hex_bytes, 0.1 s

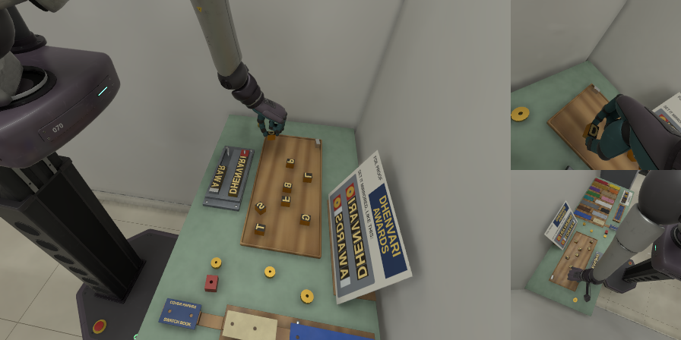R 59 532 658, 1 100 0, 100 -1 5, 11, tips 15 27 124, 15 63 125, 6 44 66, -9 40 59, -21 40 53. Base. Camera 610, 1 73 68, 100 -1 0

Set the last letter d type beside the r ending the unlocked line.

7E579B7DE7FF7FC63AFFF80080080080080080080180E7EF7F480C7F3800800800800800800
